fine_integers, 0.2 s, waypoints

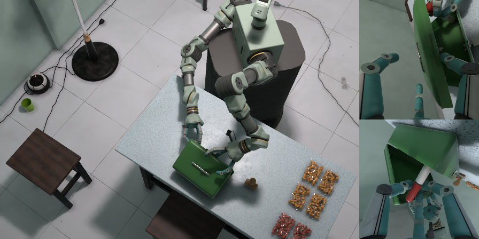R 422 447 815, 9 99 -13, -100 10 1, 18, tips 0 -23 147, 12 7 145, -12 7 146. L 367 574 891, 80 2 -60, -45 -65 -62, 96, tips 0 57 146, 48 -28 147, -48 -28 147. Camera 627 1182 2678, -7 -43 -90, -98 20 -2
42212,44691,81485,-12238,13592,10869,1755,0,-2302,14654,1170,656,14534,-1220,666,14552,36694,57381,89115,-22786,10446,-11299,9607,0,5706,14644,4784,-2788,14703,-4828,-2771,14650

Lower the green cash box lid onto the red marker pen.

42219,44690,81364,-12249,13630,10872,275,0,-1762,14461,1014,331,14440,-1081,345,14428,36325,56960,88454,-22455,10685,-11339,9477,0,5406,14644,4752,-2763,14700,-4811,-2743,14650
